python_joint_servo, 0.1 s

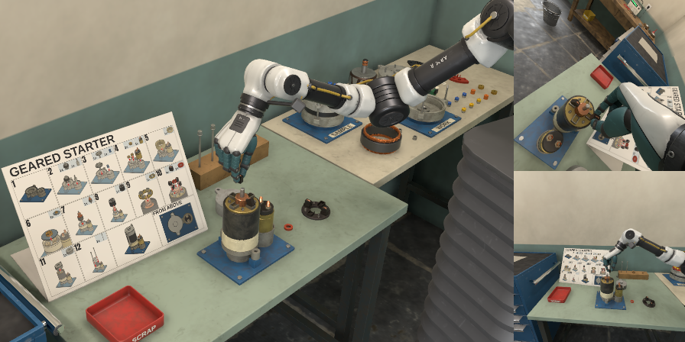R joints 24 33 91 48 -81 -23, 533 -380 214, 0 0 -100, 90 43 0, 0, tips 15 36 125, 16 57 126, 7 44 68, -10 41 61, -22 40 55. Torso joints 449. Base. Camera 1197 760 1107, -44 -71 -56, -86 50 5
arm.servo_j([0.424, 0.573, 1.588, 0.832, -1.417, -0.399])
arm.gripper.move(0.000)
arm.move_thumb(0.015, 0.036, 0.125)
arm.move_index(0.016, 0.057, 0.126)
arm.move_middle(0.007, 0.044, 0.068)
arm.move_ring(-0.010, 0.041, 0.061)
arm.move_little(-0.022, 0.040, 0.055)
torso.move(0.449)
base.move(0.000, 0.000, 0.000)

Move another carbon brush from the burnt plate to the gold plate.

arm.servo_j([0.440, 0.510, 1.555, 0.703, -1.383, -0.323])
arm.move_thumb(0.015, 0.039, 0.124)
arm.move_index(0.016, 0.052, 0.125)
arm.move_little(-0.021, 0.040, 0.055)
